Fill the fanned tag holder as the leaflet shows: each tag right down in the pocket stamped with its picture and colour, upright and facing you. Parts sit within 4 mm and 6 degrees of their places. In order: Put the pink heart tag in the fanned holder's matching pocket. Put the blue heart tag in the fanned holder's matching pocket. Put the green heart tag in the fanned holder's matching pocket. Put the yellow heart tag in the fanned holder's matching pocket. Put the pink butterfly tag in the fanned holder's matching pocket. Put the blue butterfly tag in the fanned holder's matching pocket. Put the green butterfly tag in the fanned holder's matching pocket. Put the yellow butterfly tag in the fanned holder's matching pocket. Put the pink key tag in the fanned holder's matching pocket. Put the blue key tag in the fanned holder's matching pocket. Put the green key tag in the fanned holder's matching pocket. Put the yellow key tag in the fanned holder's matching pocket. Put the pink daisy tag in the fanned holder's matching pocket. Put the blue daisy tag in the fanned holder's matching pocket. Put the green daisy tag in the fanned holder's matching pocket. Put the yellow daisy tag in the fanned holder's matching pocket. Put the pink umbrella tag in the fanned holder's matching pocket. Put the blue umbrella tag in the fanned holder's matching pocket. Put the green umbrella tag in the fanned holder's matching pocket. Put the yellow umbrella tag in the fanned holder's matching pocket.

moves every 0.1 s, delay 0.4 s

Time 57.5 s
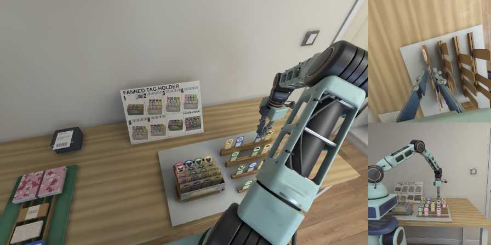C545 R595662395500600500526500403020e574543324 E485545

R500486500
R499471500
R494458498499500500500
R487455496497500500500
R473463492494500499500
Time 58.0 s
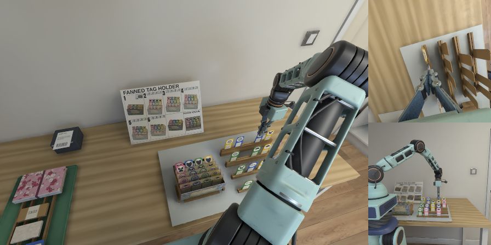C545 R595662395500600500526500403000e574543324 E485545

R459475488492500498500
R451490486490500498500
R449499485489500498500
R449503485489500498500
R448503485490500498500
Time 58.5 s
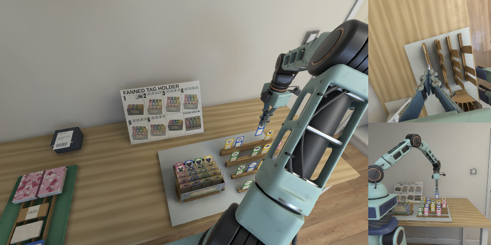C545 R586641392501600495526495404000e564530319 E485545

R448503485490500498500
R449503485490500498500
R449504485490500498500
R448504485490500498500e481508514
R448503485490500498500
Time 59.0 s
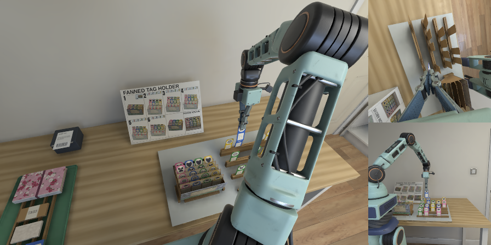C545 R561640385506597478525478406000e553528323 E485545

R448503485490500498500
R449503485490500498500
R448504485490500498500
R452508483491500498500
R458513480492500498500
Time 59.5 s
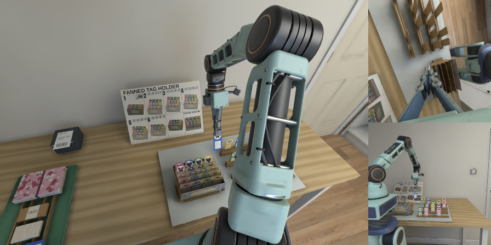C545 R533642376511591461524460412000e541531330 E485545

R475517481495501499500
R491519484497501500500
R500512490
R501504497
hold
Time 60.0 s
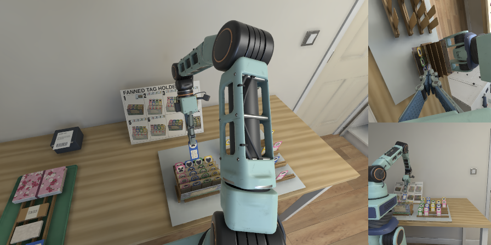C545 R506645367515583446522444420000e528539338 E485545

hold
hold
R500506500
R501512498501500500500
R502514496
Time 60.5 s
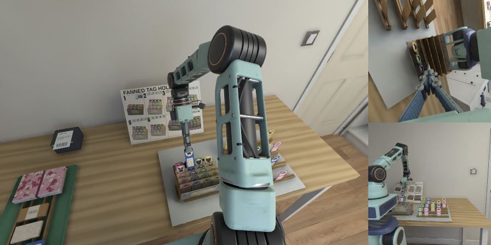C545 R504651362515581443521442422000e527540340 E485545

R502513492
R503517488
R504520485
R504520485
R504517488
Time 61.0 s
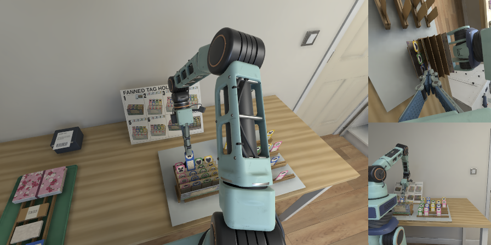C545 R504655361515581444521442421000e527542341 E485545

R502511493
R501505497500500500514
hold
hold
hold
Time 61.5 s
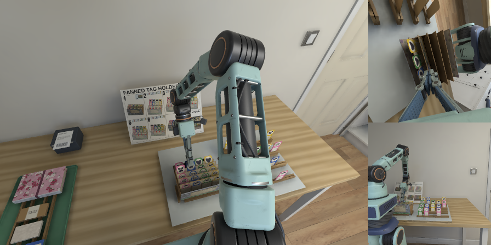C545 R506665354515582444521442421000e528543342 E485545

hold
hold
R499489507
R501480513502500500500
R517480511506500502500
R535485505511500503500
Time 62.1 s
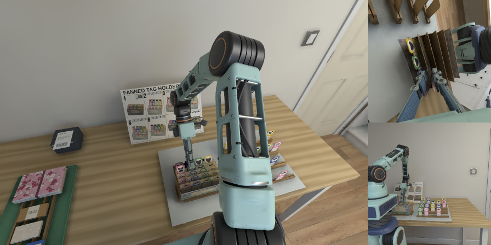C545 R506666353515582444521442421020e528544342 E485545

R546492499514500504500
R549498495514500504500
R549501494514500503500
R550501493515500503500
R549501493515500504500
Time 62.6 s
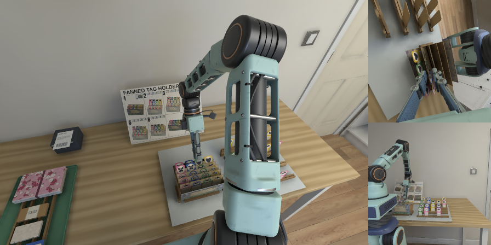C545 R516658358512588454523453415020e532535335 E485545

R550501493515499504500
R550501493514499503500
R546501493513500503500
R536505495511500503500
R523507497507500501500
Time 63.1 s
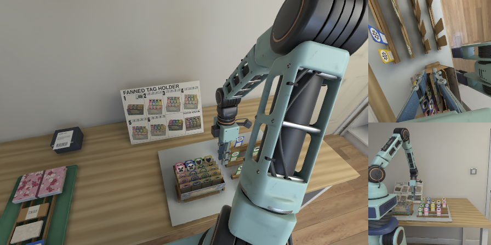C545 R544658354505598481525480405020e546520317 E485545

R510505499503500500500
hold
hold
R500508500
R500515501
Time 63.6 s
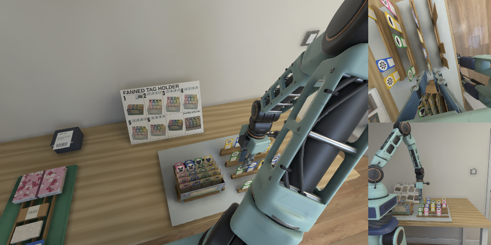C545 R563660351500600500526500404020e557516304 E485545

R500517502
R500514501
R500508500
hold
hold
